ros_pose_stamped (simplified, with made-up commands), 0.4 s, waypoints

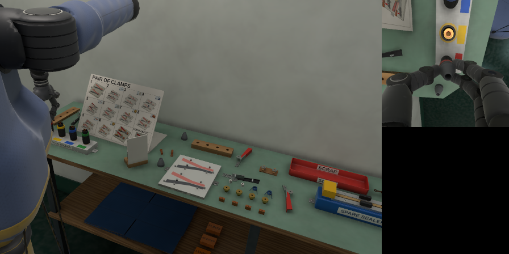R 695 -25 103, 3 0 -100, -86 52 -3, 18, tips 0 -20 175, 15 23 178, -15 19 176. Base. Camera -735 -443 863, 85 -16 -49, -16 -99 6
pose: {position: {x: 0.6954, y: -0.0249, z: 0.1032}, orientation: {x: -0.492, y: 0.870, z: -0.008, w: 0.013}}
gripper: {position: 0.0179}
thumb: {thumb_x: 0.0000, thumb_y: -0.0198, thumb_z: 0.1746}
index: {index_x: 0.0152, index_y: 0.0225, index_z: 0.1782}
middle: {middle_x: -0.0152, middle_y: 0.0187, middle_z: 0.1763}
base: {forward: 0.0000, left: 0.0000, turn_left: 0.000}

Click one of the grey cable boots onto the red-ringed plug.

pose: {position: {x: 0.6953, y: -0.0251, z: 0.1143}, orientation: {x: -0.492, y: 0.870, z: -0.009, w: 0.015}}
gripper: {position: 0.0029}
thumb: {thumb_x: 0.0000, thumb_y: 0.0135, thumb_z: 0.1573}
index: {index_x: 0.0152, index_y: -0.0085, index_z: 0.1642}
middle: {middle_x: -0.0152, middle_y: -0.0077, middle_z: 0.1648}
